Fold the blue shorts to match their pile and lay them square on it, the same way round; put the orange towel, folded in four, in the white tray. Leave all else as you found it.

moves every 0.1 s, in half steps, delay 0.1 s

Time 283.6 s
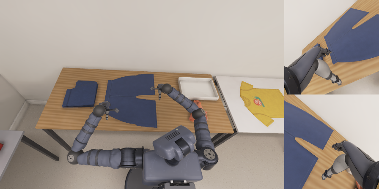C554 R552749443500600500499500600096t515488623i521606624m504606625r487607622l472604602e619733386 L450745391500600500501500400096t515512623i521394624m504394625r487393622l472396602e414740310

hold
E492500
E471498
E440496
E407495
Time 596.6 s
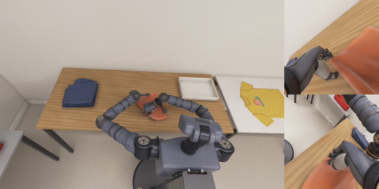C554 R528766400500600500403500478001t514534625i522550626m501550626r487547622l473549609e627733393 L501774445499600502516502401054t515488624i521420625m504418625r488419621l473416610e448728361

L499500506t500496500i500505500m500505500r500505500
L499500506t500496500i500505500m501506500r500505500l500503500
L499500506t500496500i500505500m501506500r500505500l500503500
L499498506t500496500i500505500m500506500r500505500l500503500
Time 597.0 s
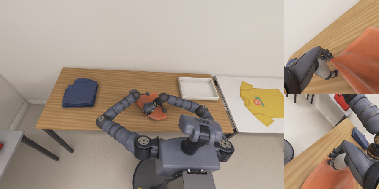C554 R528766400500600500403500478001t514534625i522550626m501550626r487547622l473549609e627733393 L501775446499600502516502401045t515484624i521425625m503424626r488424621l473420610e449728362

L499498506t500496500i499505500m500506500r500505500l500503500
L499500506t500496500i499505500m500506500r500505500l500503500
L499500506t499496500i500505500m500506500r500505500l500504500
L499500506t499496500i500505500m500506500r500505500l500504500
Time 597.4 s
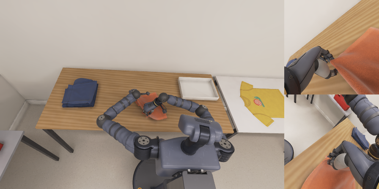C554 R528766400500600500403500478001t514534625i522550626m501550626r487547622l473549609e627733393 L501775447499600502516502401032t516479624i521433625m504432626r488431621l473424610e449728363

L499500506t500495500i500505500m500506499r500505500l500504500
L499500506t500495500i500505500m500506499r500505500l500504500
L499500506t500495500i500505500m500506500r500505500l500505500
L499500506t500495500i500505500m501505500r500505500l500505500
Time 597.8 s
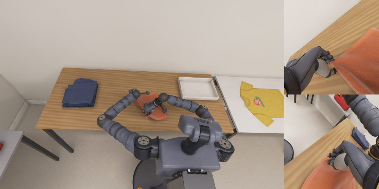C554 R528766400500600500403500478001t514534625i522550626m501550626r487547622l473549609e627733393 L501775449499600502516502401020t515473625i521440625m503438625r488437621l472429610e450728363

L499498506t500495500i500505500m501506500r500505500l500506500
L499498506t500495500i500505500m500506500r500505500l500506500
L499500506t500494500i500505500m500506500r500505500l500506500
L497500507t500494500i500505500m500506500r500505500l500506500
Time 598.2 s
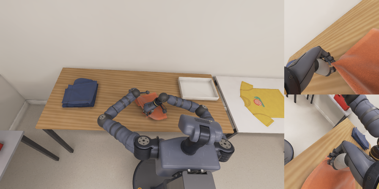C554 R528766400500600500403500478001t514534625i522550626m501550626r487547622l473549609e627733393 L500774450499600502516502401009t515469625i521445626m504444626r488443622l472435610e451728364

Lt500493500i500506499m500507499r500505500l500506500
Lt500495499i499505499m500504499r500506500l500507500
Lt501482495i498509497m501506497l500509500
Lt503467487i497517493m501510495
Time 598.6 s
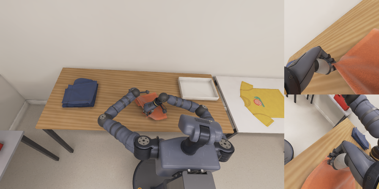C554 R528766400500600500403500478001t514534625i522550626m501550626r487547622l473549609e627733393 L500775451499600502516502401003t515467626i522449626m504450627r488450622l472444610e451728364

L500500500t505456477i497523488m501513493
Lt505457477
Lt504457477i495523488m501510494
hold
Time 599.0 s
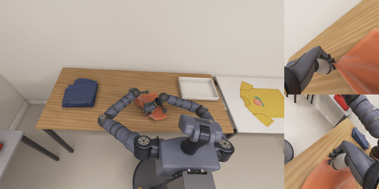C554 R528766400500600500403500478001t514534625i522550626m501551626r487547622l473549609e627733393 L500775451499600502516502401000t517464625i522450626m506454625r488453622l472451610e451728364

hold
R506490499 L507488503
R510476500 L513472503m500503498
R515468501 L519460504
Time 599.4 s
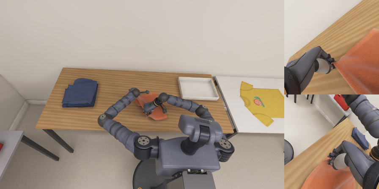C554 R528766400500600500403500478001t514534625i522550626m501551626r487547622l473549609e627733393 L500774451499600502516502401000t516461625i522448626m505461621r488453622l472451610e451728365

R516466500 L521458503e508482517
R515466501 L519458504
R515464501e510476506 L520456506
R514462499e512474506 L520454506
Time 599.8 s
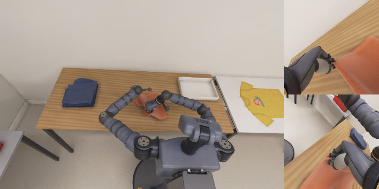C554 R531759400500600500403500478001t514534625i522550626m501551626r487547622l473549609e629730394 L504767452499600502516502401000t516461625i522448626m505461621r488453622l472451610e453725368

R514462499 L522454505
R515460501 L522450505
R515456501 L524448505
R515454501 L524446507
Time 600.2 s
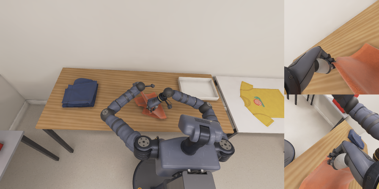C554 R534751400500600500403500478001t514534625i522550626m501551626r487547622l473549609e631725395 L509757453499600502516502401000t516461625i522448626m505461621r488453622l472451610e456722372

R515452501 L524444507
R515450501 L528442506
R515448501 L530440508
R515446501 L531436510e526466525
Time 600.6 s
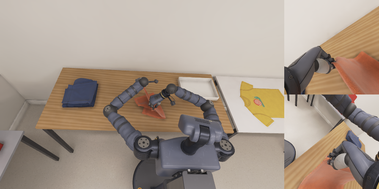C554 R537741401500600500402500478001t514534625i522550626m501551626r487547622l473549609e633720396 L514745454499600502516502401000t516461625i522448626m505461621r488453622l472451610e460718377

R515444501 L533434509
R512444499 L532434507
R508442498 L528434508
R504442499 L522434507
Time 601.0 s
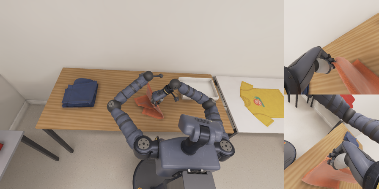C554 R540727401500600500403500478001t514534625i522550626m501551626r487547622l473549609e633713396 L522730456499600502516502401000t516461625i522448626m505461621r488453622l472451610e467710383

R502442500 L517432504
R500442498e492454500 L511432502
R500442498e487456499 L504432501
R500444498e487462499 L500432500e515458503
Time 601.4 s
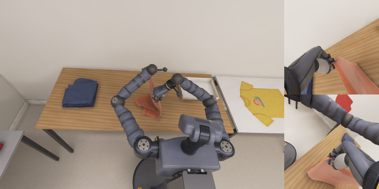C554 R541716401500600500403500478001t514534625i522550626m501550626r487547622l473549609e631705397 L525717457499600502516502401000t516461625i522448626m505461621r488453622l472451610e473703387

R498446498 L500434500e515454503
R498446498 L500434502
R500450498 L500440500
R500452498 L500440500
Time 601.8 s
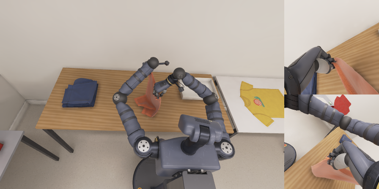C554 R540703401500600500403500478001t514534625i522550626m501551626r487547622l473549609e629697396 L526701457499600502516502401000t516461625i522448626m505461621r488453622l472451610e477694388

R498454498 L500442500
R495456497 L500444500
R495456497 L498446500
R496458499 L498448502
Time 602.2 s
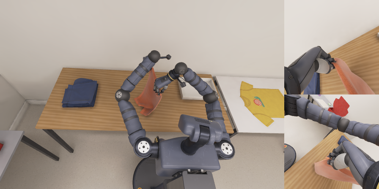C554 R540693401500600500403500478001t514534625i522550626m501551626r487547622l473549609e625690395 L526688457499600502516502401000t516461625i522448626m505461621r488453622l472451610e481687388

R498462498 L500450502
R498464498 L500452502
R495464497 L500454500
R493466497e491464488 L500454500
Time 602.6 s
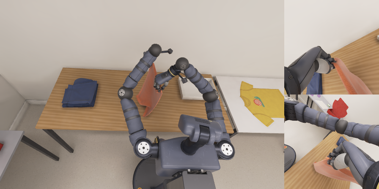C554 R539684401500600500403500478001t514534625i522550626m501551626r487547622l473549609e622684393 L526677457499600502516502401000t516461625i522448626m505461621r488453622l472451610e486680387

R495468497e499460486 L498456500
R497478497e499468488 L498470502
R500492498e499490496
R500500500e500498500
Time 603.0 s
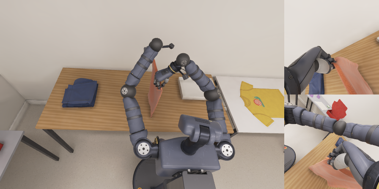C554 R538677400500600500403500478001t514534625i522550626m501551626r487547622l473549609e621677391 L526669457499600502516502401000t516461625i522448626m505461621r488453622l472451610e490674386

hold
hold
L500500500
hold
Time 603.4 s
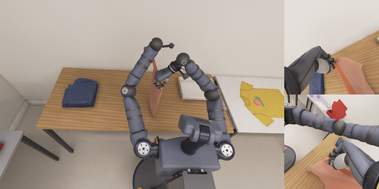C554 R538677401500600500403500478001t514534625i522551626m501551626r487547622l473549609e621676390 L526669457499600502516502401000t516461625i522448626m505461621r488453622l472451610e490674386

hold
hold
hold
hold
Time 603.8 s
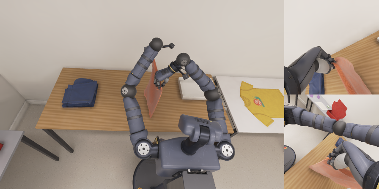C554 R538677401500600500403500478001t514534625i522551626m501551626r487547622l473549609e621676390 L526669457499600502516502401000t516461625i522448626m505461621r488453622l472451610e490674386

hold
hold
hold
hold
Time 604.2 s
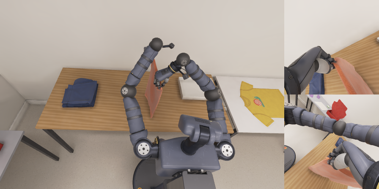C554 R538677400500600500403500478001t514534625i522551626m501551626r487547622l473549609e621676390 L526669457499600502516502401000t516461625i522448626m505461621r488453622l472451610e490674386

hold
hold
hold
hold
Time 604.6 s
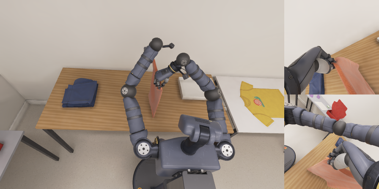C554 R538677401500600500403500478001t514534625i522551626m501551626r487547622l473549609e621676390 L526669457499600502516502401000t516461625i522448626m505461621r488453622l472451610e490674386

hold
hold
hold
hold
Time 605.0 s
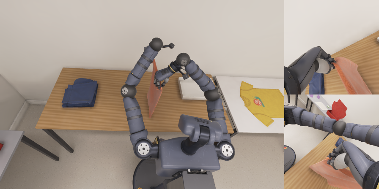C554 R538677401500600500403500478001t514534625i522551626m501551626r487547622l473549609e621676390 L526669457499600502516502401000t516461625i522448626m505461621r488453622l472451610e490674386

hold
hold
hold
hold
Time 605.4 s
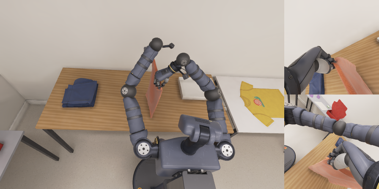C554 R538677401500600500403500478001t514534625i522551626m501551626r487547622l473549609e621676390 L526669457499600502516502401000t516461625i522448626m505461621r488453622l472451610e490674386

hold
hold
hold
hold
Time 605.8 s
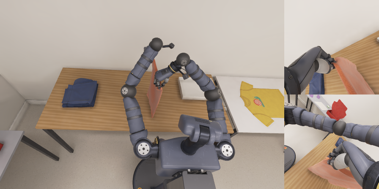C554 R538677401500600500403500478001t514534625i522551626m501551626r487547622l473549609e621676390 L526669457499600502516502401000t516461625i522448626m505461621r488453622l472451610e490674386

hold
hold
hold
hold
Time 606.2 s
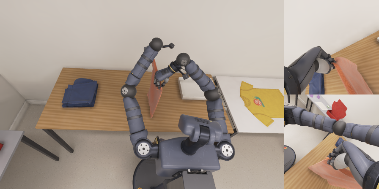C554 R538677401500600500403500478001t514534625i522551626m501551626r487547622l473549609e621676390 L526669457499600502516502401000t516461625i522448626m505461621r488453622l472451610e490674386

hold
hold
hold
hold
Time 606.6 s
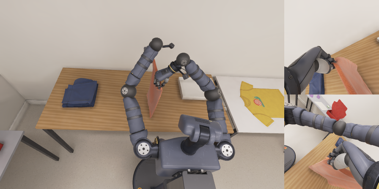C554 R538677401500600500403500478001t514534625i522551626m501551626r487547622l473549609e621676390 L526669457499600502516502401000t516461625i522448626m505461621r488453622l472451610e490674386

hold
hold
hold
hold
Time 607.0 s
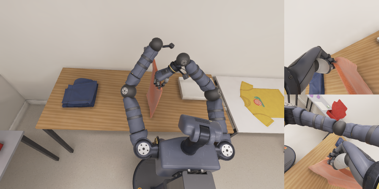C554 R538677401500600500403500478001t514534625i522551626m501551626r487547622l473549609e621676390 L526669457499600502516502401000t516461625i522448626m505461621r488453622l472451610e490674386

hold
hold
hold
hold
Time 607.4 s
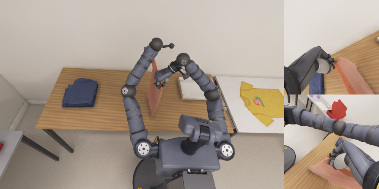C554 R538677401500600500403500478001t514534625i522551626m501551626r487547622l473549609e621676390 L526669457499600502516502401000t516461625i522448626m505461621r488453622l472451610e490674386

hold
hold
hold
hold
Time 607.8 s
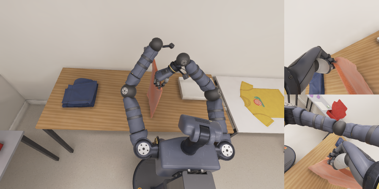C554 R538677401500600500403500478001t514534625i522551626m501551626r487547622l473549609e621676390 L526669457499600502516502401000t516461625i522448626m505461621r488453622l472451610e490674386

hold
hold
hold
hold
